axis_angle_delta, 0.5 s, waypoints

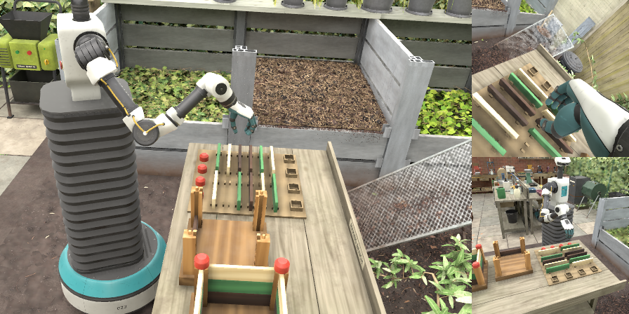R 524 -379 223, 0 1 -100, 100 -9 -1, 29, tips 15 25 124, 21 69 126, 4 68 125, -12 69 121, -28 70 110. Base. Camera -23 -1788 1045, 30 79 -53, 95 -32 5

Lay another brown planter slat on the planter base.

position: 3.0 7.5 -14.0; rotation: -0.15 0.00 -0.99 4.9; gripper: 2.9; thumb: 0.0 0.0 0.0; index: 0.0 0.0 0.0; middle: 0.0 0.0 0.0; little: 0.0 0.0 0.0
